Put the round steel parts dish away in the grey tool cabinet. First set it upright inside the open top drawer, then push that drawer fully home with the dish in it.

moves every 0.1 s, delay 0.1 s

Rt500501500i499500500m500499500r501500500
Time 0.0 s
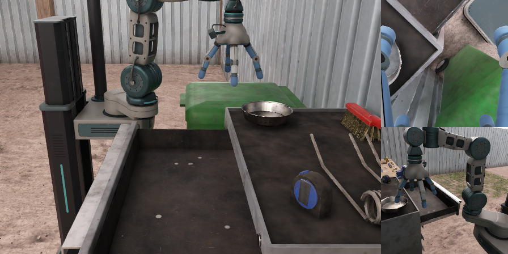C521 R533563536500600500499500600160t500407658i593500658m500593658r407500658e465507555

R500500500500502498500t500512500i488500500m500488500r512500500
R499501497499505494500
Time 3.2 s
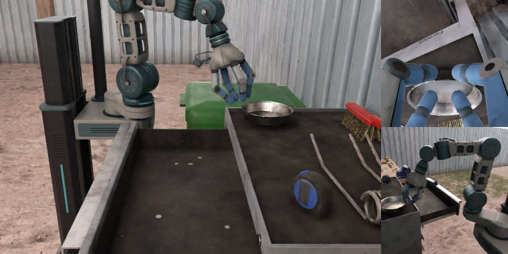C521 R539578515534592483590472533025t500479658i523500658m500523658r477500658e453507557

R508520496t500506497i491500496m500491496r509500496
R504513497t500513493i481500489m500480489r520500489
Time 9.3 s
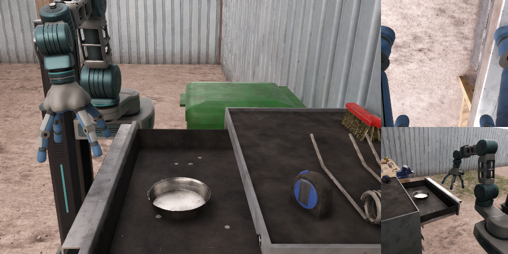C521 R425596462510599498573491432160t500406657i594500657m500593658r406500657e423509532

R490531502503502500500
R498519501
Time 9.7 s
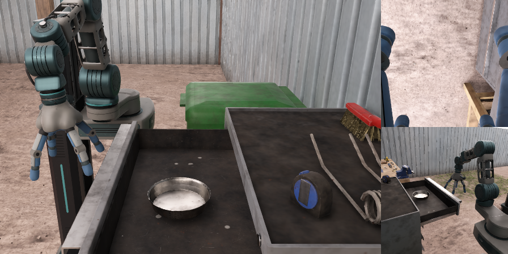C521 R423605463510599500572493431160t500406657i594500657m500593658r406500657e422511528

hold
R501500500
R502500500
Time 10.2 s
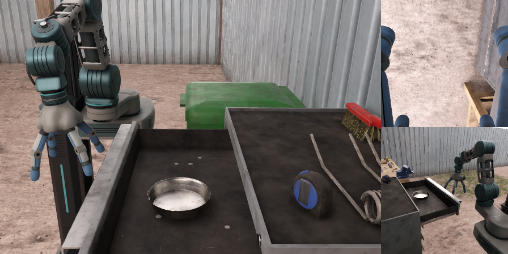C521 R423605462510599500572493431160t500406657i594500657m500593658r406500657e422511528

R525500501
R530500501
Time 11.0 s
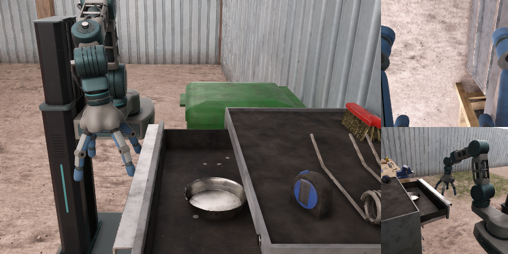C521 R455605463510600500571493430160t500406657i591500658m500592658r406500657e439511527

R557500500i505500498m500504498
R558500500m500505498
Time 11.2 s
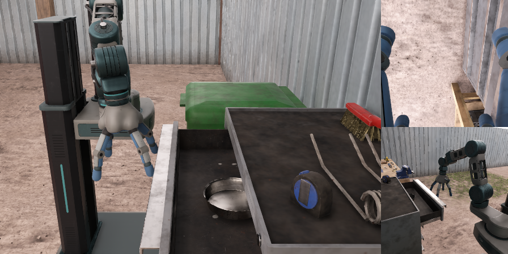C521 R463605463510600500571493430160t500406657i591500658m500592658r406500657e441511527

R558500500500500499500i506500497e525506491
R556500500
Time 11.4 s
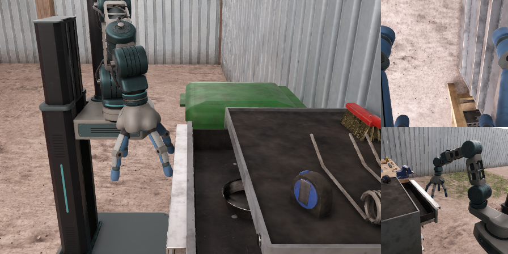C521 R478605463510600500571493430160t500406657i592500658m500592658r406500657e450512525

R547500500m500505498
R538500500i506500498
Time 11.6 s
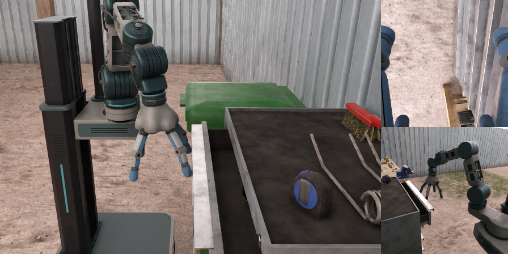C521 R486605463510600500571493430160t500406657i592500658m500593658r406500657e452513524

R528500500
R521500500
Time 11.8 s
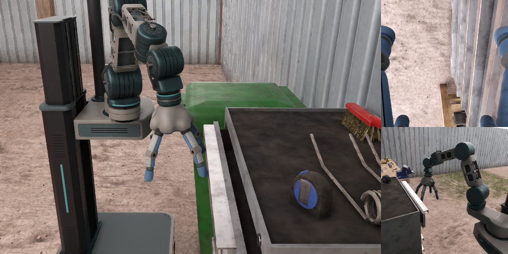C521 R494605463510600500571493430160t500406657i594500657m500595657r406500657e457514523

R518500501m500502499
R516500501i503500499
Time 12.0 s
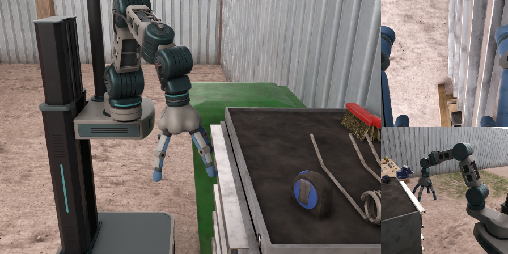C521 R500605463510599500571493430160t500406657i596500657m500596656r406500657e460515522

R509500500i498500500m500498501
Ri498500500m500497501
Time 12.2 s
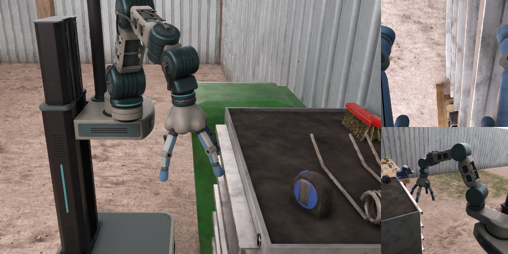C521 R502605464510599501571493430160t500406657i596500657m500596656r406500657e461516522

Ri499500500m500498501
hold
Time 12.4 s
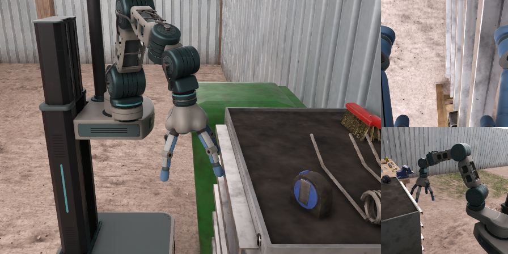C521 R502605463510599500571493430160t500406657i594500657m500594657r406500657e461516522

R501500500
R491497500
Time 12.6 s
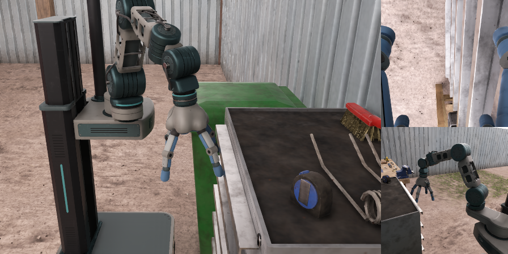C521 R502605463511599500571493430160t500406657i592500658m500593658r406500657e461516522

R474492500
R457487499
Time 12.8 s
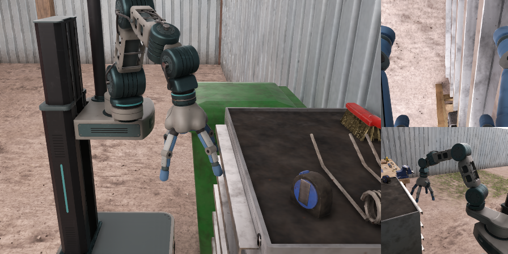C521 R499603464510599500571493430160t500406657i593500657m500593658r406500657e459515523

R448484499
R451485500
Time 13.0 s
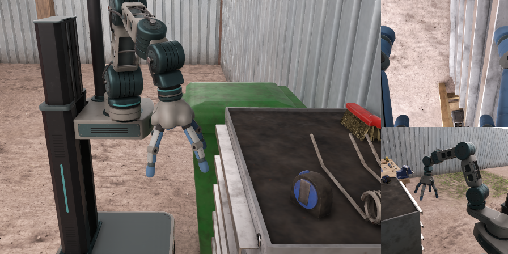C521 R488600463511599500571492430160t500406657i594500657m500593658r406500657e453513525

R458487501
R471491500
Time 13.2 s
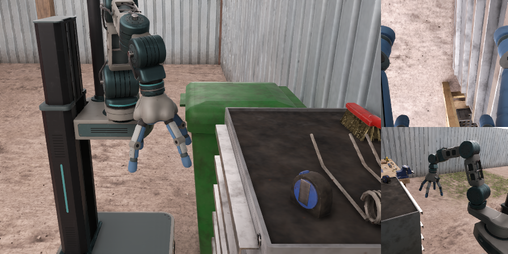C521 R479597463511599500571492430160t500406657i594500657m500593658r406500657e448511527

R486496500
hold
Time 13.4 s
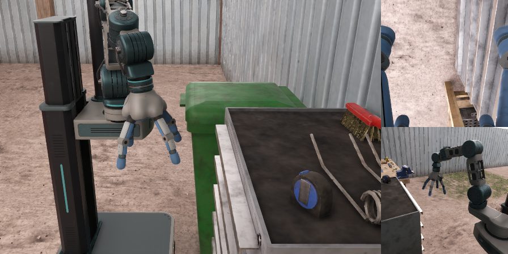C521 R475596463511599500571492430160t500406657i594500657m500593658r406500657e446511528

hold
hold
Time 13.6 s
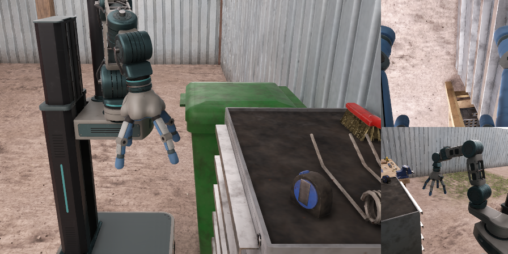C521 R475596463511599500571493430160t500406657i594500657m500593658r406500657e446511528

hold
hold
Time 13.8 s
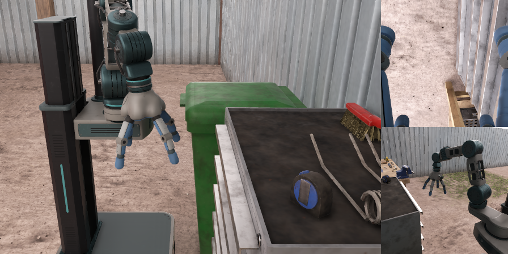C521 R475596463511599500571493430160t500406657i594500657m500593658r406500657e446511528

hold
hold
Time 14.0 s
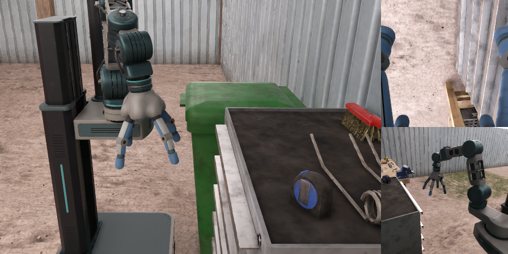C521 R475596463510599500571493430160t500406657i594500657m500593658r406500657e446511528

hold
hold
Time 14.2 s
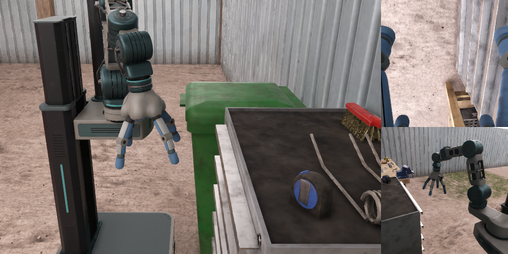C521 R475596463510599500571493430160t500406657i594500657m500593658r406500657e446511528

hold
hold
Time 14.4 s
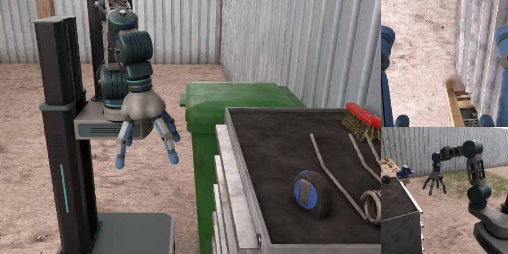C521 R475596463510599500571493430160t500406657i594500657m500593658r406500657e446511528

done
